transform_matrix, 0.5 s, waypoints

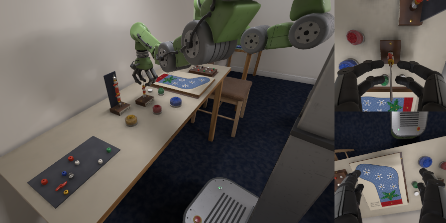R 451 -248 206, 0 0 -100, 0 100 0, 126, tips 18 -74 147, 18 74 147, -18 74 147, -18 -74 147. L 605 16 102, 0 0 -100, 99 17 0, 25, tips 18 21 131, 18 -20 131, -18 -19 130, -18 19 130. Base. Camera -62 567 495, 57 -61 -55, -74 -67 -2
right matrix: -1.000 0.000 0.000 0.451 0.000 1.000 0.001 -0.248 0.000 0.001 -1.000 0.206; gripper: 0.126; thumb: 0.018 -0.074 0.147; index: 0.018 0.074 0.147; middle: -0.018 0.074 0.147; ring: -0.018 -0.074 0.147
left matrix: -0.166 0.986 0.002 0.605 0.986 0.166 -0.003 0.016 -0.003 0.001 -1.000 0.102; gripper: 0.025; thumb: 0.018 0.021 0.131; index: 0.018 -0.020 0.131; middle: -0.018 -0.019 0.130; ring: -0.018 0.019 0.130
base: 0.000 0.000 0.000

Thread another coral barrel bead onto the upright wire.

right matrix: -1.000 0.000 0.000 0.451 0.000 1.000 0.000 -0.248 0.000 0.000 -1.000 0.206
left matrix: -0.166 0.986 0.001 0.606 0.986 0.166 -0.003 0.016 -0.003 0.001 -1.000 0.122; gripper: 0.026; thumb: 0.018 0.022 0.131; index: 0.018 -0.021 0.131; middle: -0.018 -0.020 0.130; ring: -0.018 0.021 0.130
